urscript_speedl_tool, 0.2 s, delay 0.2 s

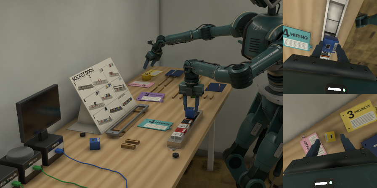R 32 655 2513, -39 85 35, 66 -1 75, 66. L 221 667 1735, 0 100 0, 93 0 -37, 43. Base. Camera 757, -1 32 95, 100 2 0

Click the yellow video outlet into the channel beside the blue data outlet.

speedl(in_tool([-0.009, -0.004, 0.037, 0.00, 0.00, 0.00]), a=5) # right
rq_move(102) # right
speedl(in_tool([-0.007, -0.013, 0.011, 0.00, 0.00, 0.00]), a=5) # left
rq_move(177) # left
set_base([0.000, 0.000, 0.00])
